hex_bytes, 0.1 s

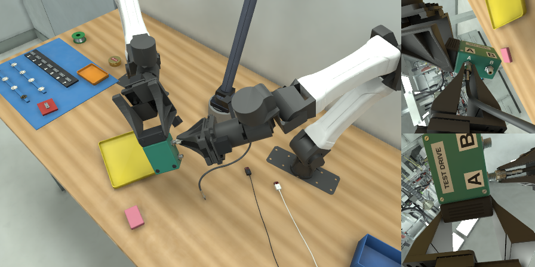R -96 521 424, 6 -3 -100, 92 -38 7, 60. L -32 532 428, -92 38 -6, 37 85 -38, 12. Camera 719, 1 77 64, 100 -2 0

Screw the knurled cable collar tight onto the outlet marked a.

8008008008008008005657FF80E8007F57FEABBE50
